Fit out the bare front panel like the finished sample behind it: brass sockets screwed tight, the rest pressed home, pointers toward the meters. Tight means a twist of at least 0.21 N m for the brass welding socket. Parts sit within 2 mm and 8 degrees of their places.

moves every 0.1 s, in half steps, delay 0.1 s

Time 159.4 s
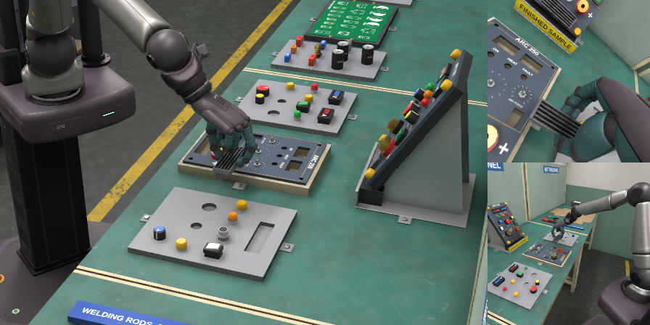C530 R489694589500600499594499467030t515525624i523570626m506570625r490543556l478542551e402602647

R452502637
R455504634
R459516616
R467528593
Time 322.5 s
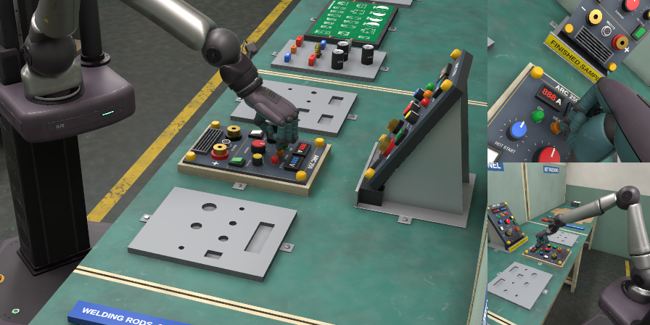C530 R516701609503600499594496467000t521544580i518545624m506544574r490540566l478539559e414608642

R483552503i499505502
hold
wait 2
R490524502i499506502
R493500502
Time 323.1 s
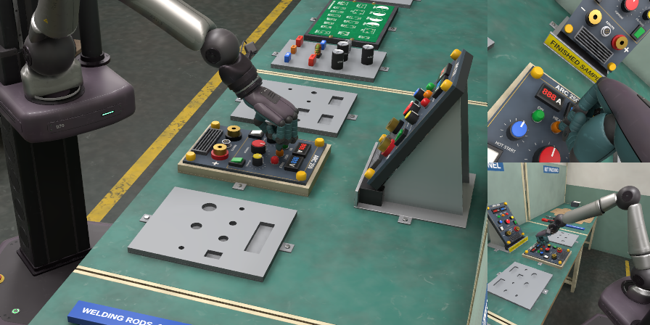C530 R515701609504600499594496467000t521544580i518545624m506544574r490540566l478539559e414608642

R489488503i499506502
R480478506i499506502
R459476514i499504501
R441478521i500499500
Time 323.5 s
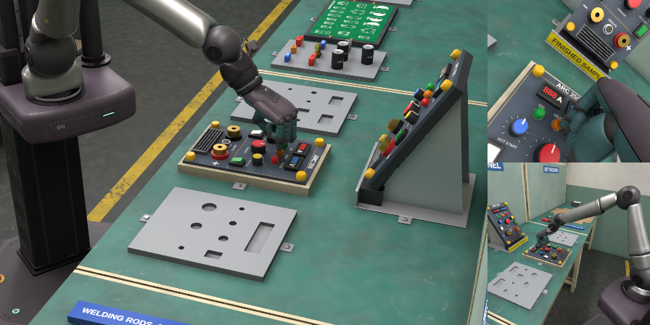C530 R513700609500600500594500467000t521544580i517552626m506544574r490540566l478539559e412607644

R440490523i501497499
R451500517i500497499
R471508511
R483512506i500499500
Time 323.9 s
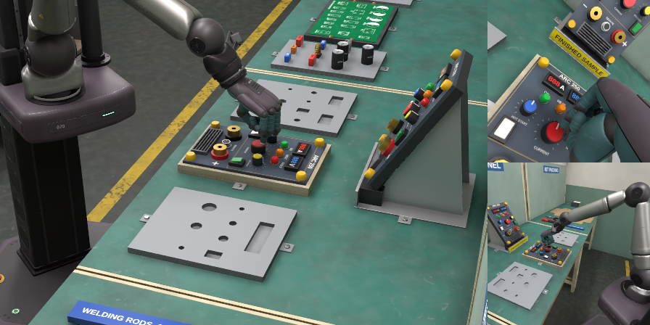C530 R505698613500600500594500467000t521544580i517549625m506544574r490540566l478539559e406603647

R490518502
R492522500
R490528502
R489536503
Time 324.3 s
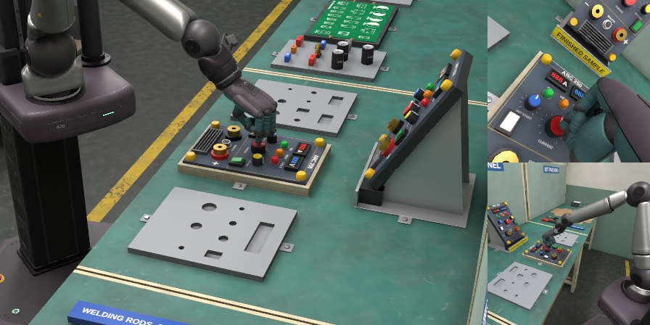C530 R504699613501600499594499467000t521544580i517547624m506544574r490540566l478539559e406603647

R486542503
R486548503
R486548503
hold
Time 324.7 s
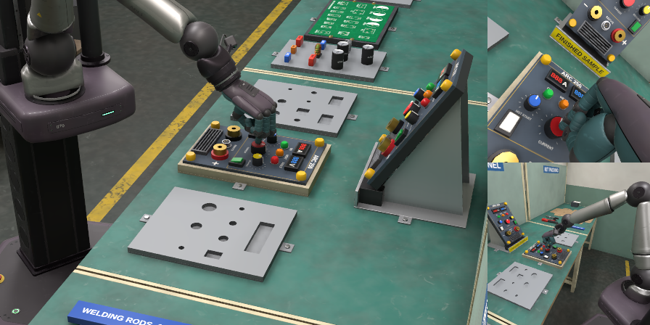C530 R505700613503600499594497467000t521544580i518546624m506544574r490540566l478539559e406603647

hold
hold
R489524503i499503501
R492502500i499504501
R489492495i499504501
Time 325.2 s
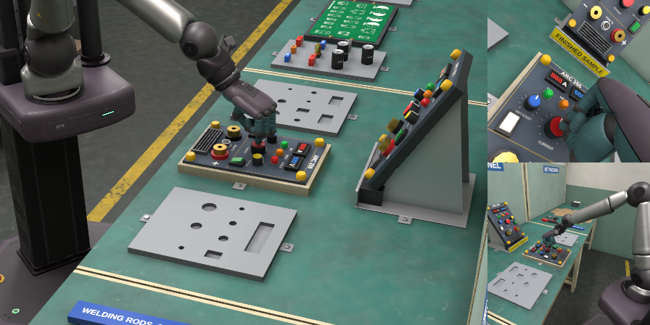C530 R504699613502600500594498467000t521544580i517547624m506544574r490540566l478539559e406603647

R483488486i499504501
R470488468
R458488454i499503501
R448496445i500502501
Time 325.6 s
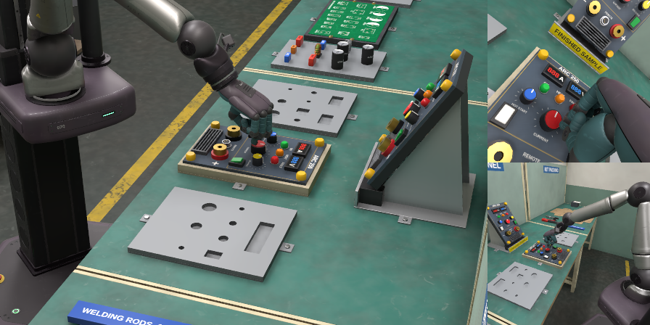C530 R502698610500600500594500467000t521544580i517548624m506544574r490540566l478539559e404603647

R446502443i500501500
R457510456i500499500
R470516471
R484520485
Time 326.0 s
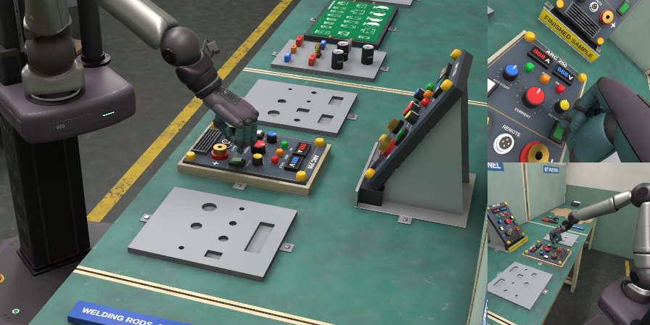C530 R494699601500600500594500467000t521544580i517548625m506544574r490540566l478539559e398604642

R493520493
R496522499
R496522502i500499500
R492528503
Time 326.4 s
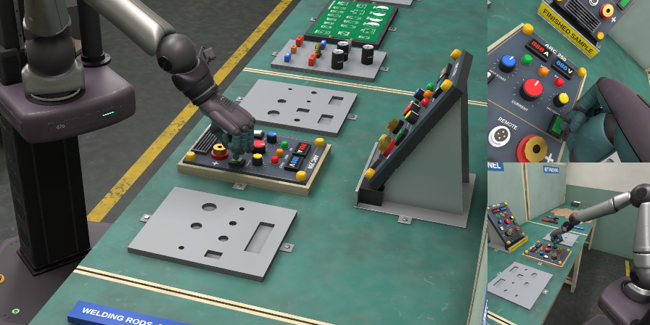C530 R493701600500600500594500467000t521544580i518545623m506544574r490540566l478539559e398605641

R492532503
R492538503i499508503
R490542504i498509503
R489544506i498511504
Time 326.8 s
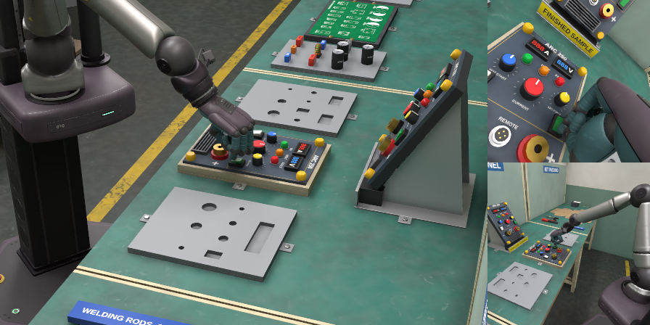C530 R493702600502600499594498467000t521543580i519540621m506544574r490540566l478539559e398605640

Ri498513504
Ri498514505
Ri497515505
Ri497516505
hold
R490540504
R492520503
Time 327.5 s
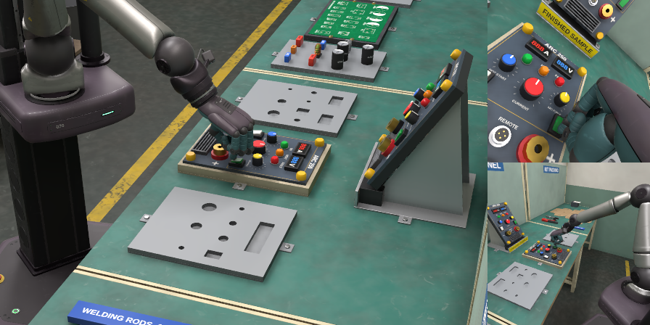C530 R493702600502600499594498466000t521543580i518541622m506544574r490540566l478539559e398605640

R499498501i497517505
R503482500i497517505
R514472500i497517505
R535468498i497518504
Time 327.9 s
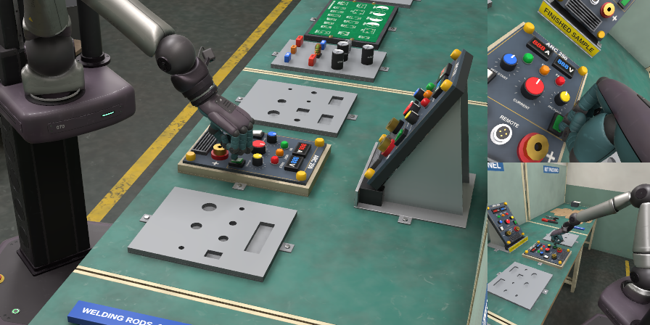C530 R493701600500600500594500467000t521544580i517549625m506544574r490540566l478539559e398605641

R554472499i499505501
R554484499i501496499
R544496500i502490498
R524506501
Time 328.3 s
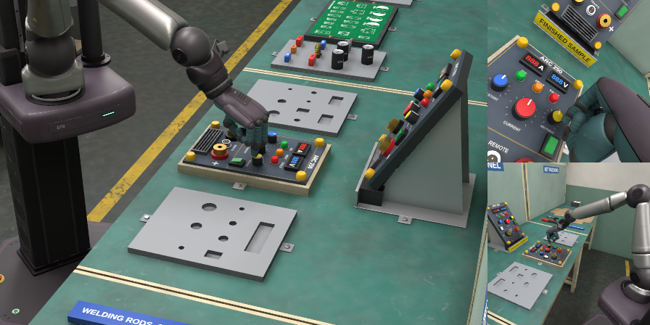C530 R501698600500600500594500467000t521544580i516555626m506544574r490540566l478539559e403606641

R510512501
R501518501i500496499
R497520500
R494524500i500498499
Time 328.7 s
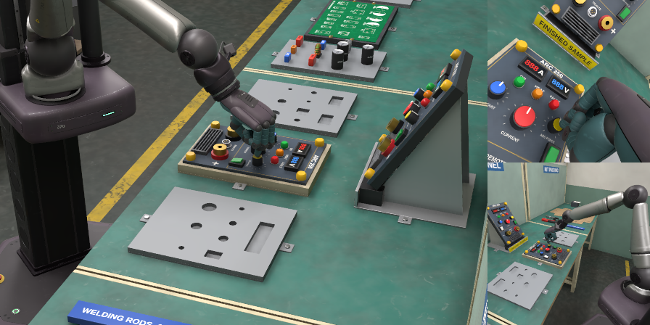C530 R503699600500600500594500467000t521544580i517549625m506544574r490540566l478539559e405607640

R492530503
R489536503i500499500
R487540505i500501501
R485546505
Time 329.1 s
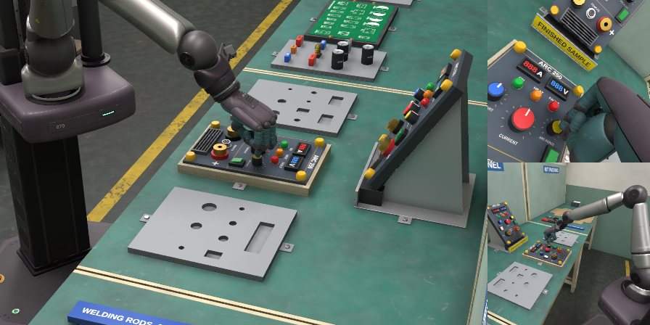C530 R504699600502600499594498467000t521544580i517547624m506544574r490540566l478539559e405607639

R483550506i500501500
hold
hold
Ri499505502
hold
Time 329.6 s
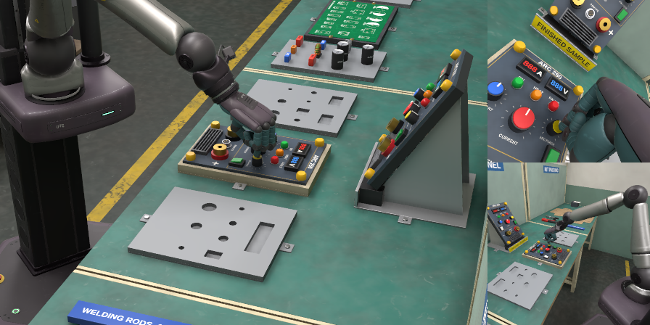C530 R504700600503600498594496466000t521544580i518545623m506544574r490540566l478539559e405607639

hold
R486550506i499503501
R487546505i499503501
R490524504i499504501
R494502503
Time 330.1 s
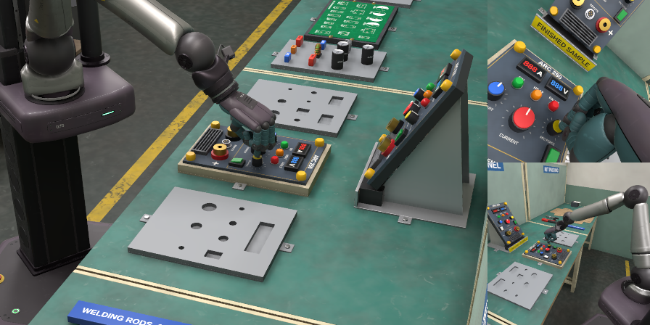C530 R504700600504600498594496466000t521544580i517546624m506544574r490540566l478539559e405607639

R502494504
R513488504
R533488506
R548490507
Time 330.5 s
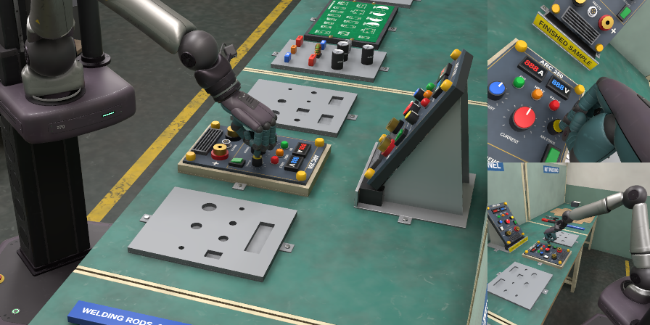C530 R504699600500600500594500467000t521544580i517547624m506544574r490540566l478539559e405607640

R544502509i500502501
R531512505
R517516502i500501500
R506518500
